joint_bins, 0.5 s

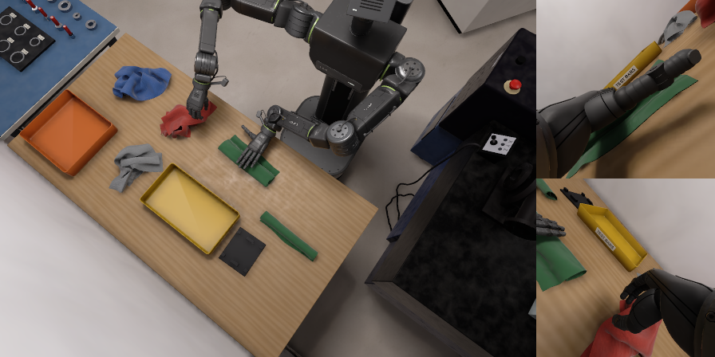R joints 121 82 -123 113 -106 53 -148, 500 -370 933, 0 0 -100, 100 9 0, 27, tips 12 20 104, 18 59 105, 3 59 105, -11 59 102, -23 61 92. L joints 86 -8 -118 89 23 -81 117, 513 -147 813, 41 -4 -91, -91 9 -41, 81, tips 103 -4 28, 22 -121 81, 4 -129 85, -15 -122 82, -34 -104 71. Torso joints 649. Base. Camera 874 176 2095, -24 -16 -96, -55 84 0

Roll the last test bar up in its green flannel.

128 128 128 128 128 128 128 84 128 128 128 128 128 128 128 128 128 128 128 128 128 128 128 112 131 136 112 115 136 115 255 128 128 128 128 128 128 128 128 128 128 128 128 128 128 128 128 128 128 128
